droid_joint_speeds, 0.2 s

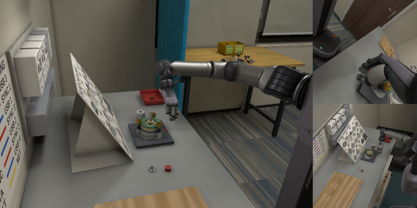R joints 119 112 68 89 -64 -95 -89, 287 -467 41, 0 0 -100, 32 95 0, 11, tips 13 27 104, 20 49 105, 5 51 105, -8 36 47. Torso joints 657. Base. Camera 872 263 546, -51 -74 -43, -83 56 4

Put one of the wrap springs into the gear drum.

[0.01, 0.02, 0.15, 0.03, 0.00, -0.09, 0.15, 1.00, 0.000, 0.000, 0.000, 0.000, 0.000, 0.000, 0.000, 0.000, 0.000, 0.000, 0.000, 0.000, 0.000, 0.000, 0.000, 0.00]
